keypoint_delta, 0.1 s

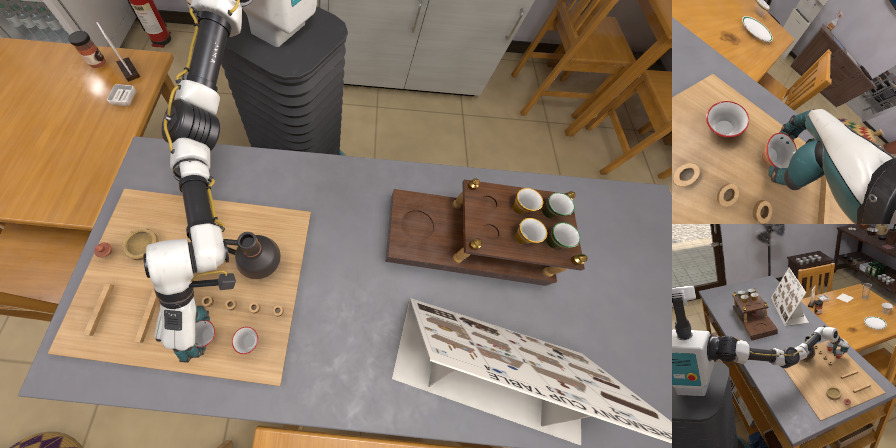R -278 731 55, 0 100 0, -10 0 -99, 44, tips 15 17 124, 24 76 125, 7 75 125, -10 40 60, -21 40 55. Base. Camera 791, 2 91 40, 100 -3 0

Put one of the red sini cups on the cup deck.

R535475518498500486501501516t501513498i500492499m499493499r500500498l500500498 B500500500
